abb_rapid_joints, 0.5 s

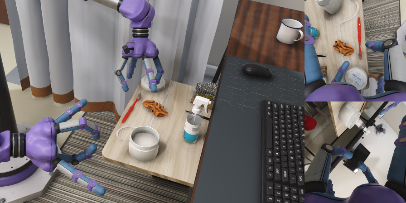R joints 11 11 61 119 -60 -84, 691 -175 169, 67 72 -16, 17 6 98, 30, tips 0 -25 163, 146 0 158, 0 25 163, -146 0 157. L joints 8 6 79 53 -83 66, 599 213 65, 30 -36 -88, -68 -73 7, 78, tips 0 56 179, 146 0 158, 0 -42 173, -146 0 158. Camera 1060 -666 849, -32 69 -65, 86 49 10
T_ROB_R: MoveAbsJ [11.3,10.6,60.6,118.9,-60.1,-84.2], vmax, fine, tool0;
T_ROB_R: g_MoveTo 30.1;
T_ROB_R: Set_thumb [0.0,-25.0,162.9];
T_ROB_R: Set_index [145.9,0.0,157.7];
T_ROB_R: Set_middle [-0.1,24.7,162.8];
T_ROB_R: Set_ring [-146.2,0.0,157.2];
T_ROB_L: MoveAbsJ [8.0,6.2,78.8,53.3,-83.2,66.4], vmax, fine, tool0;
T_ROB_L: g_MoveTo 77.7;
T_ROB_L: Set_thumb [0.0,55.7,179.1];
T_ROB_L: Set_index [145.5,0.3,157.7];
T_ROB_L: Set_middle [0.3,-41.6,173.1];
T_ROB_L: Set_ring [-145.7,-0.2,157.6];

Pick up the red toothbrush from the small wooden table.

T_ROB_R: g_MoveTo 30.6;
T_ROB_R: Set_thumb [0.0,-24.9,163.0];
T_ROB_R: Set_index [146.6,0.0,157.4];
T_ROB_R: Set_middle [-0.1,25.4,163.0];
T_ROB_R: Set_ring [-146.5,-0.3,157.9];
T_ROB_L: MoveAbsJ [9.1,7.5,75.0,56.6,-83.2,51.2], vmax, fine, tool0;
T_ROB_L: g_MoveTo 37.6;
T_ROB_L: Set_thumb [0.0,31.1,162.2];
T_ROB_L: Set_index [145.8,0.3,157.5];
T_ROB_L: Set_middle [0.3,-24.6,162.6];
T_ROB_L: Set_ring [-145.7,-0.2,157.7];
